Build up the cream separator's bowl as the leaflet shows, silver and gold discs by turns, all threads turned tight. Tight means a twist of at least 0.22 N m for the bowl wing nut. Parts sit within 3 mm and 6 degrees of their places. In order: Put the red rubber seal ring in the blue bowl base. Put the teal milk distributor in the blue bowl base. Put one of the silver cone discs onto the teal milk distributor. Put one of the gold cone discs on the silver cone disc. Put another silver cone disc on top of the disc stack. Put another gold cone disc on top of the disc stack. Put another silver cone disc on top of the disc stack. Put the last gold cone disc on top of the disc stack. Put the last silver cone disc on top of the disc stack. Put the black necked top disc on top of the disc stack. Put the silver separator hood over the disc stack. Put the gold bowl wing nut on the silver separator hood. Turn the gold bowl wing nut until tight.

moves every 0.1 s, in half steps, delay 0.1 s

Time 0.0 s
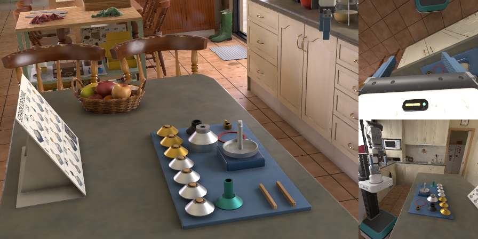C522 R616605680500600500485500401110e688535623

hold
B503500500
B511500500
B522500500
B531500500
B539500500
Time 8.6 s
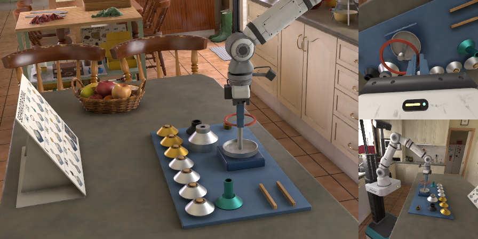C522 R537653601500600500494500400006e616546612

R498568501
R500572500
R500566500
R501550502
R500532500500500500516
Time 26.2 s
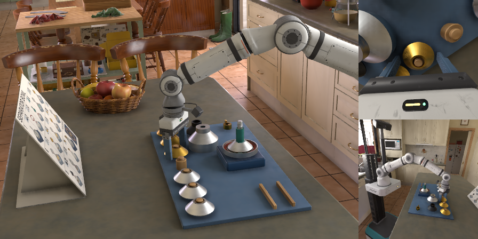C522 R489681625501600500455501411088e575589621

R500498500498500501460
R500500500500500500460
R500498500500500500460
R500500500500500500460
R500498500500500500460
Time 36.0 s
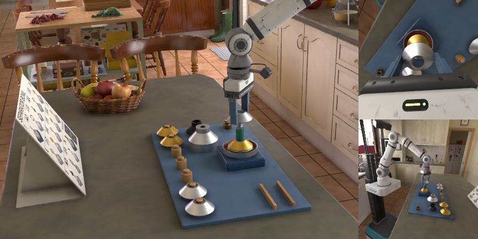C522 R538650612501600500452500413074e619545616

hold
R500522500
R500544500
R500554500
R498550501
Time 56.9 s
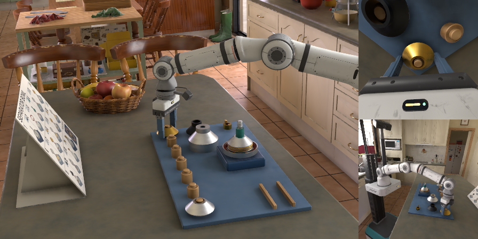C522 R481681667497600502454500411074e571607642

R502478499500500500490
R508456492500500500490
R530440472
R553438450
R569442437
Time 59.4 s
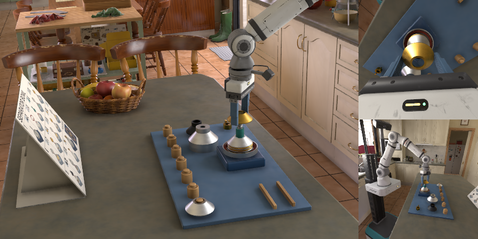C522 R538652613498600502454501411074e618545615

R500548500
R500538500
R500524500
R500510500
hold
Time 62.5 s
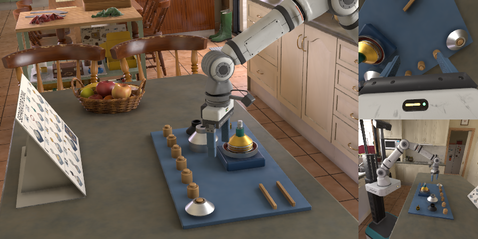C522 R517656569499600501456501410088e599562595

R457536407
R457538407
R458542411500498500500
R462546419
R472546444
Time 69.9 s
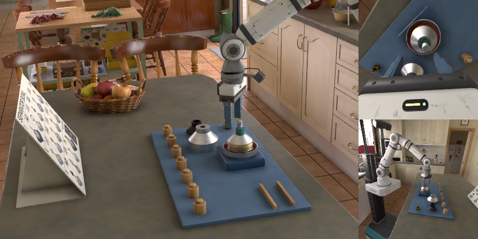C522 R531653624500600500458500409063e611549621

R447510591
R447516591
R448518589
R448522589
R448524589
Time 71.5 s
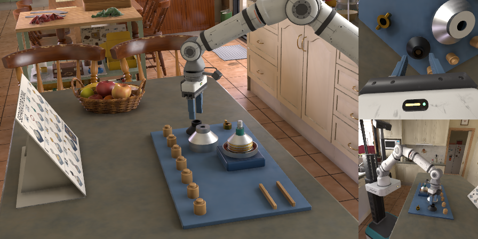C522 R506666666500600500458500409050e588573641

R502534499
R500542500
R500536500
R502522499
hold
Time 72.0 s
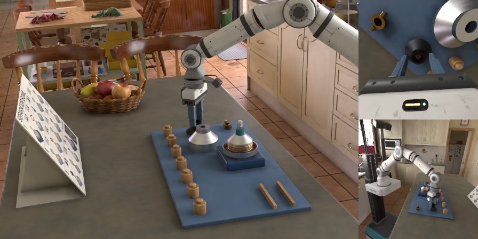C522 R506674666501600500458500409050e586576641

hold
R500498500500500500460
R500500500500502500460
R500500500500502500460
R500500500500500500460
R500498500500498500461
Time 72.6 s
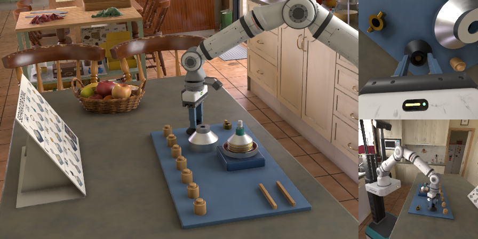C522 R506675666500600500457500410035e586576641

hold
R502496499
R502478499
R503456497
R512432478
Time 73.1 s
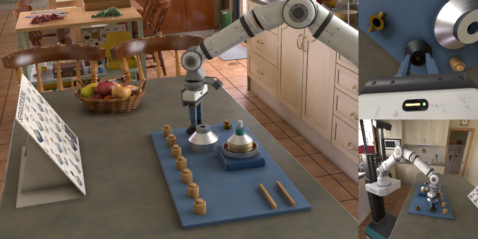C522 R507672666501600500458500409034e588574641

R527422456
R538424436
R546438424
R550450416
R551456414
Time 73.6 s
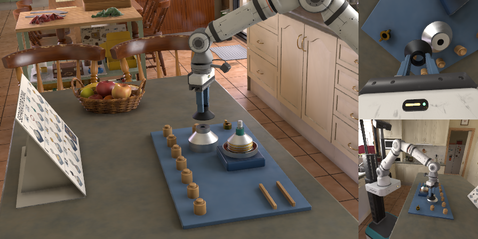C522 R515655652500600500458500409034e600559631

R552460411
R554462410
R554464410
R554464410
R552470411
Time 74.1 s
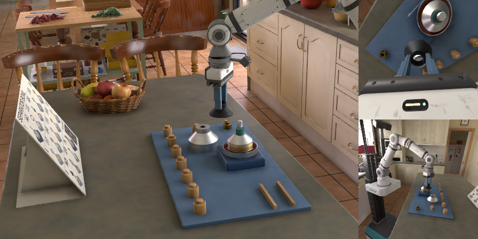C522 R528645629500600500458500409034e615547621

R550478416
R538496436
R524510460
R510512483
hold
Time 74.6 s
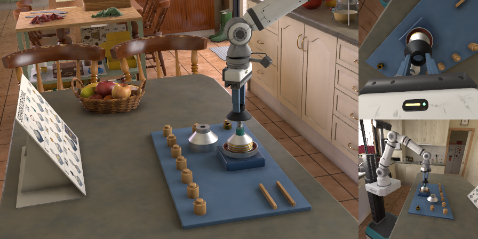C522 R538643613500600500458500409034e622544616

R500500500
hold
R500502500
R500514500
R501528502
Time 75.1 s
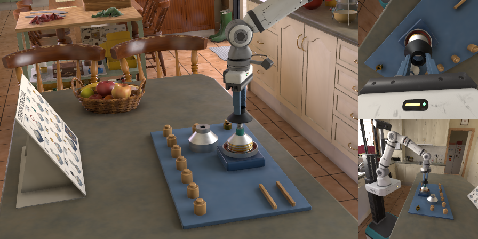C522 R538643612501600500458500409034e621544616

R499544503
R499548503
R500542500
R500528500
R500520500
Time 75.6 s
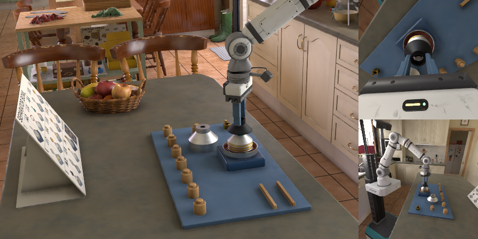C522 R538654613501600500458500409034e616546616

R500514500
hold
hold
hold
R500508500
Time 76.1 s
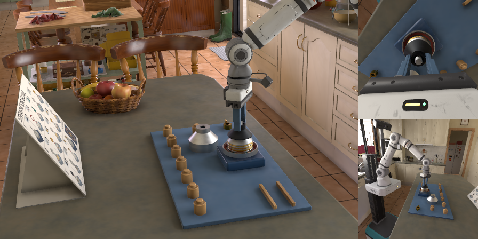C522 R538656613501600500458500409034e616547616

R500516500
R500518500
R500514500500500500516
hold
hold
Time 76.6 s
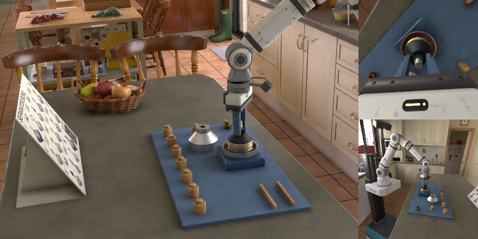C522 R538660613501600500458500409045e614548616

hold
hold
hold
R492482508
R482466518500500500512
R459466541
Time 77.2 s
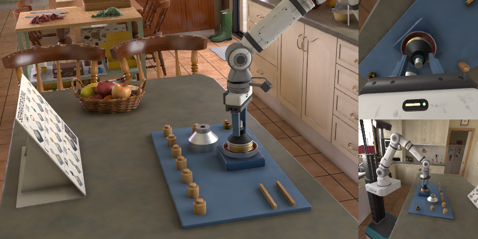C522 R537657614501600500458500409050e614547616

R439478562500498500500
R424494577
R423504580
R424514577500498500500
R430522571
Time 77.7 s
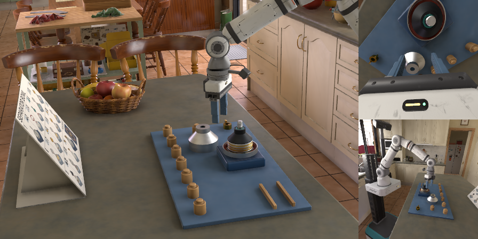C522 R522654629501600500459500409062e605554622

R450530551
R473532529
R490520508
R499508503
R500500500
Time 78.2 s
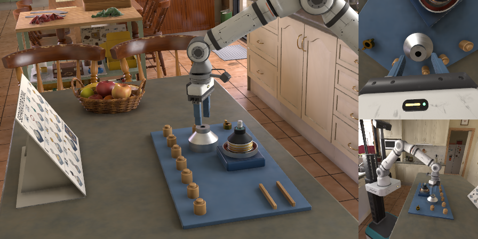C522 R511661640501600500459500409062e594563628

hold
hold
hold
R500516500
R500534500
R500542500
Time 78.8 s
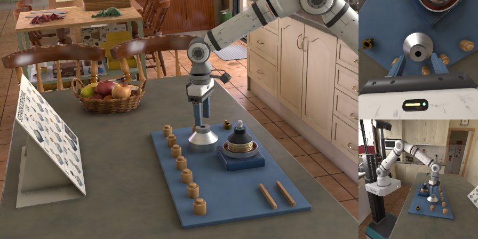C522 R511663640501600500459500409062e593564628

R500536500
R503520501
hold
R500500500
R500500500501500502460
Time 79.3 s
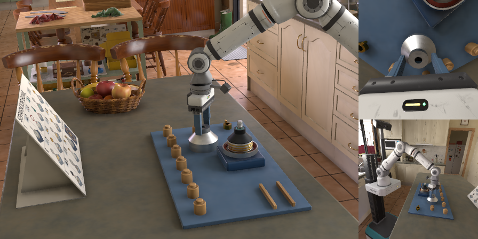C522 R511669640501600500459500409062e592566628

R500500500500500500460
R500498500500500500460
R500498500500500500460
R500500500500500500460
R500500500500500500490
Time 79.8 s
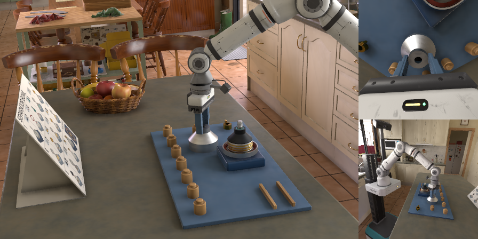C522 R511669640501600500459500409045e592566628

R500496500500500500490
R502478499500500500490
R502454499
R506424493
R512406488
R523398477
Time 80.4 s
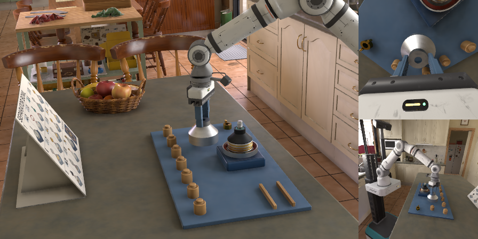C522 R512658639500600500459500409045e597561627

R534402468
R546416455
R557430444
R565446434
R569460428
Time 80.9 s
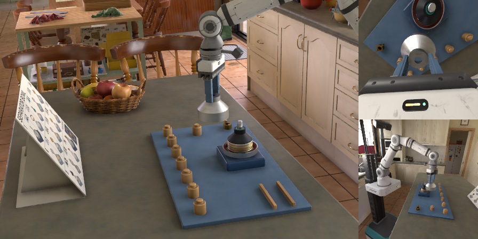C522 R522636628500600500459500409045e613548621

R571482427
R567500433
R548518454
R523528477
R506524493
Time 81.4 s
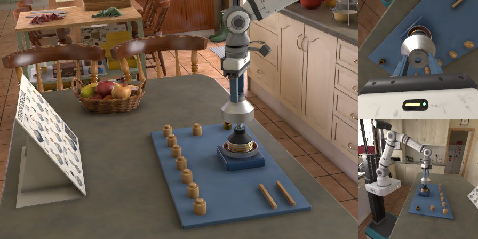C522 R538635613500600500459500409045e624543616

hold
hold
hold
R500516500
R500536500
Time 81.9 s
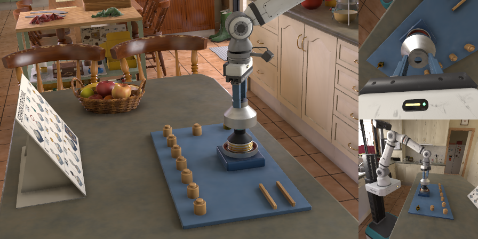C522 R538638612500600500459500409045e623543616

R500554500
R498558501
R500550500
R500538500
R502524499
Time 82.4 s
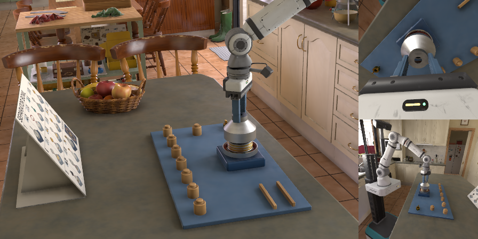C522 R538651612501600500459500409045e618546616

R500516500
R500508500
hold
hold
hold
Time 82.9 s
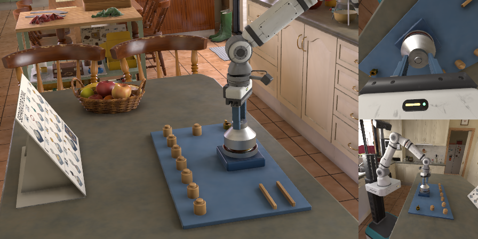C522 R538654612501600500459500409045e616546616

hold
R500506500
R500514500
R500518500
R502514499
R503508501
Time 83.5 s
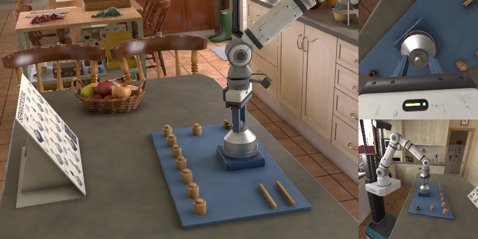C522 R538658612501600500459500409045e615547616

hold
hold
hold
R500500500
R500500500500498500517
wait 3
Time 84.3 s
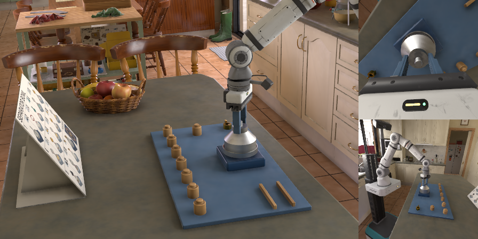C522 R538658612501600500460500408051e615547616

R500500500
hold
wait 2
R501478502500498500500
R500456511500492500504
R498444538500484500500
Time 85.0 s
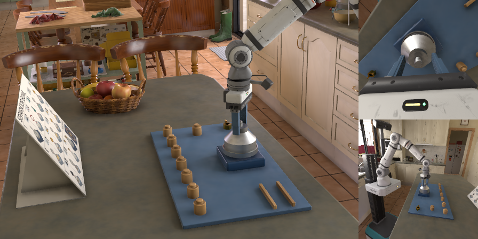C522 R538655613501600500461500408062e617546616

R496450569500476500500
R492478594500472500500
R492510605500474500500
R492532605500476500500
R493540603500476500500
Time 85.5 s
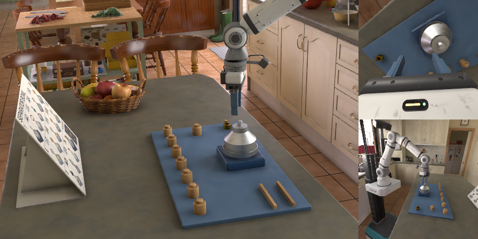C522 R537650633500600499481499402066e616546625

R493542603502478499500
R493544603503478501500
R493544603503478501500
R495546602500478500500
R493550598500478500500
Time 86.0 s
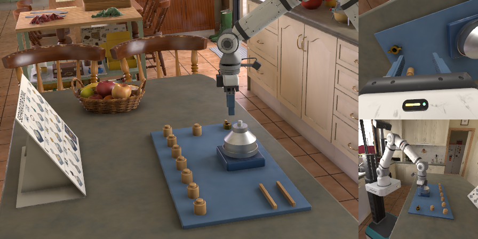C522 R535661660501600500502500400066e608553637

R493554587500480500500
R495550561503484501500
R499542533503490501500
R500524511
R499508503500498500500
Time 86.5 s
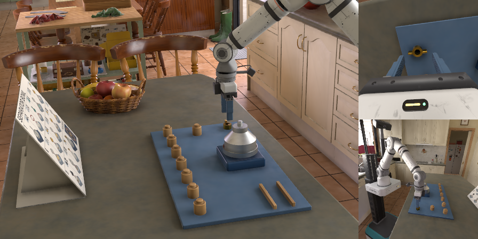C522 R534673676501600500516500401066e602560645

R500500500
hold
R502502499
R501510497500498500500
R501522497
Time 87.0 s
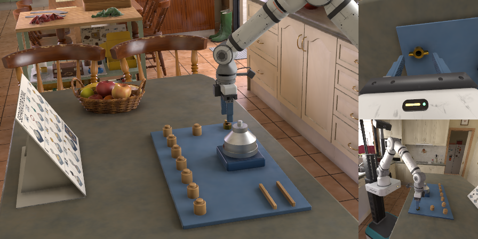C522 R534675676501600500517499401066e602561646

R499530498500498500500
R500532500
R500528500
R500524500
R500514500
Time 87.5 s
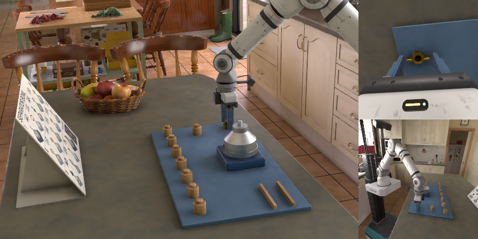C522 R534682676501600500518499402066e599564647

hold
hold
R500498500500500500460
R500500500500500500460
R500500500500500500460
R502500499500500500460
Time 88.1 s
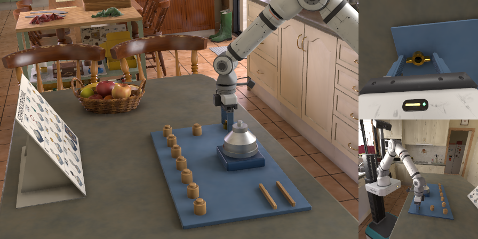C522 R534683676501600500518499402058e598564647

R500498500500500500460
R500498500500500500490
R500496500500500500490
R502480495500498500490
R502460484500496500500
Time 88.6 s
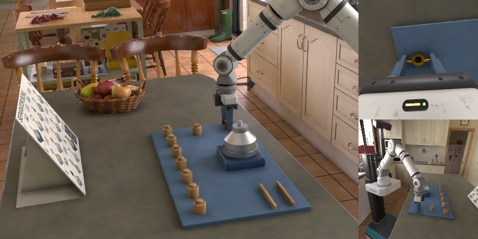C522 R534681676501600500519499402053e599563647

R504442457501492502500
R506434430500490500500
R508434414500488500500
R507440408500488500500
R506446406500488500500
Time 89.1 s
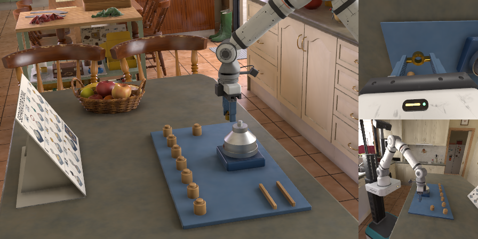C522 R535666659500600500527500404053e608553636

R507448402499488498500
R507450402499488498500
R507450404497488499500
R507450404498488501500
R507450402500488500500
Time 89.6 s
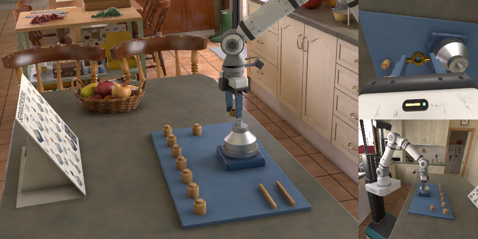C522 R537653634500600500537500407053e616547624

R508456401500488500500
R506466406498488501500
R505486429497490499500
R503504455499494498500
R500510480500496500500
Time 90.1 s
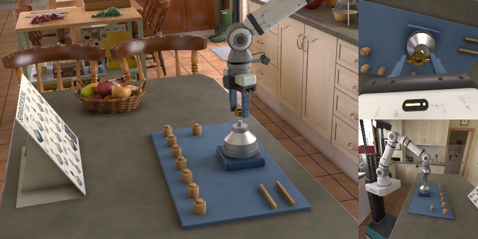C522 R538647613501600500546500411053e620544616

hold
hold
hold
R500508500
R500514500
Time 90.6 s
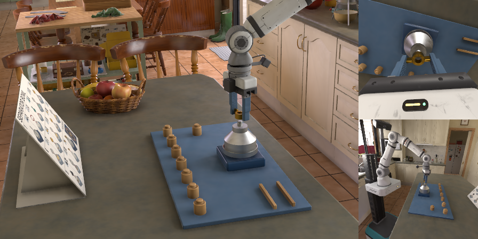C522 R538648612500600500547500412053e620545616

R500516500
R500512500
R500508500
hold
hold
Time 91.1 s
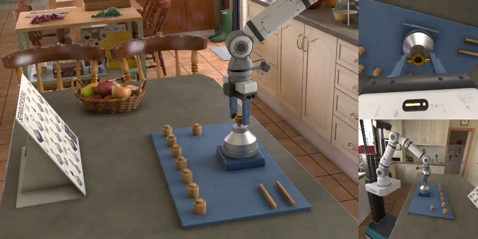C522 R538651612500600500547500412053e618545616

hold
R500502500
R500506500
R502510499
R502510499500508500500
R500506500500546500500
R500500500500588500500
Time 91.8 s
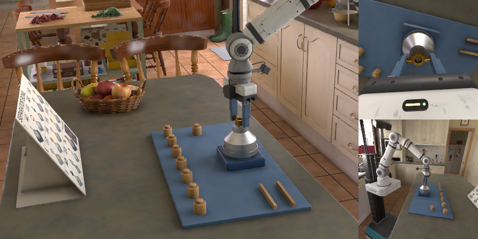C522 R538653612500600500542500409053e617546616

R500500500500610500500
R500500500500614500500
R500500500500614500500
R500500500500614500500
R500500500500614500500
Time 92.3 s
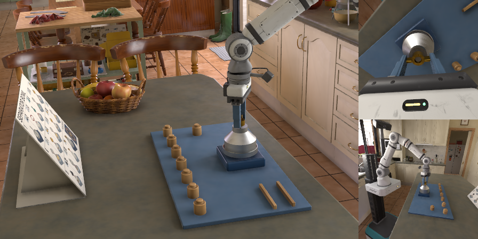C522 R538653612500600500448500415053e617546616

R500502500500606500511
R500502500500568500500
R500500500500528500500
hold
hold
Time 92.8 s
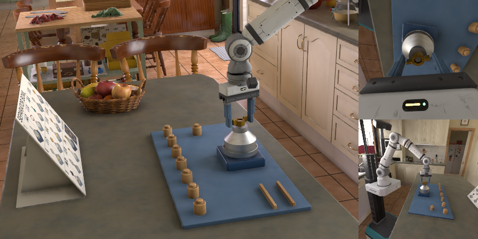C522 R538653612501600500408501460064e617546616

hold
R492494518
R487488536
R506490550
R533496549
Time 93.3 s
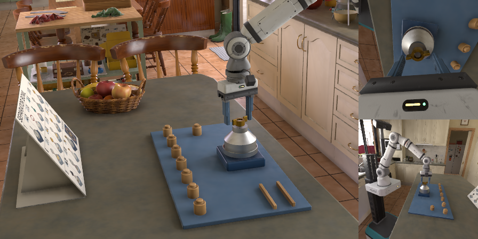C522 R536651617501600500408501460064e617546618

R555498538
R561498522
R557500491
R550500464
R534500442
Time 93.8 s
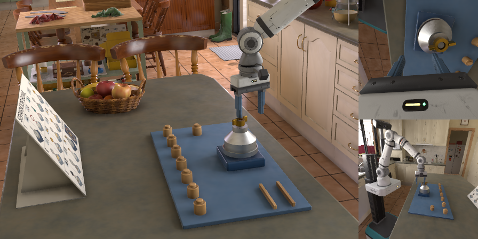C522 R550651622500600500408500460064e628541619

R515500433
R488500440
R462500455
R448502480
R446500505
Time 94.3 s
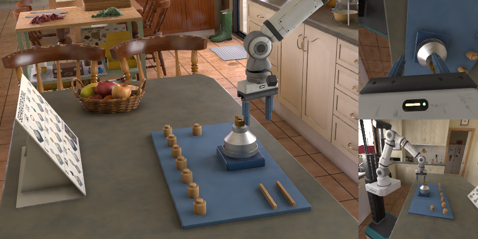C522 R548651608501600501408501460064e624542615

R452500540
R461500566
R486500571
R515500557
R543500536
